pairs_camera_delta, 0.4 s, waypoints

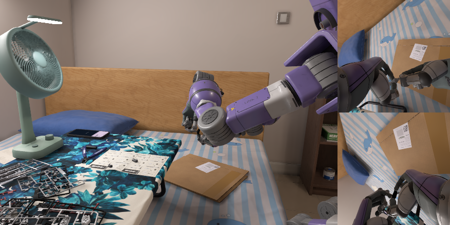R 122 76 1117, -95 -29 9, -23 87 43, 15, tips 17 26 107, 17 67 108, 6 44 68, -10 41 60. L 93 85 1110, -15 96 -23, 27 -18 -95, 1, tips 18 -34 106, 19 -56 108, 7 -44 67, -10 -42 60. Camera 563, 1 -97 -24

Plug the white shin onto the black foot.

R: grip=-3 thumb thumb_x=-1 thumb_y=+1 thumb_z=-1 index index_x=+0 index_y=-3 index_z=-1 middle middle_x=+0 middle_y=+0 middle_z=+0 ring ring_x=+0 ring_y=+1 ring_z=+0 | L: position x=+2 y=+0 z=+0 grip=-1 thumb thumb_x=+1 thumb_y=-2 thumb_z=-1 index index_x=+0 index_y=+4 index_z=-2 middle middle_x=+0 middle_y=+0 middle_z=+0 ring ring_x=+0 ring_y=+0 ring_z=+0
